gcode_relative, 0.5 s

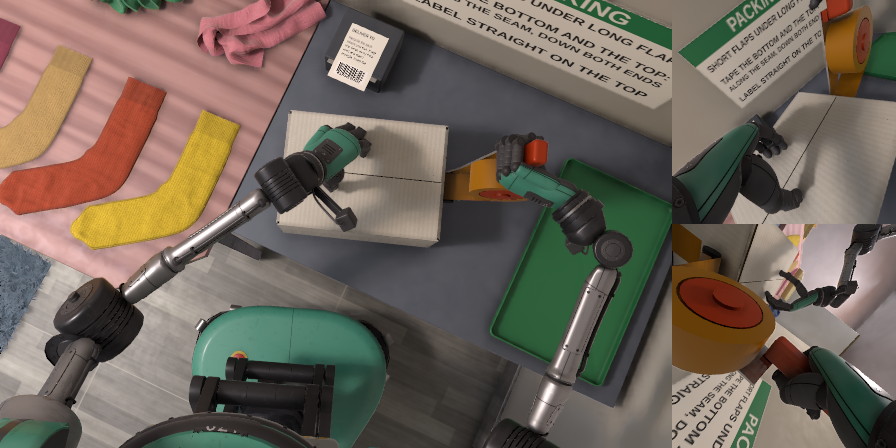R 543 -374 302, 99 12 -10, -13 99 -8, 0, tips 37 72 96, 17 34 94, 6 30 77, -8 26 74, -19 27 80. L 493 -125 150, -3 -11 -99, -84 55 -3, 60, tips 15 -9 124, 21 -84 126, 4 -84 126, -12 -85 122, -27 -83 111. Base. Camera 269 -131 1199, 12 2 -99, 8 -100 -1

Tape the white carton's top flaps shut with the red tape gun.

T1 G91 G1 X-1.2 Y4.8 Z41.0 A-2.5 B0.4 C-0.2 S0.0
T2 G91 G1 X0.0 Y0.0 Z0.0 A0.0 B0.0 C0.0 S62.3
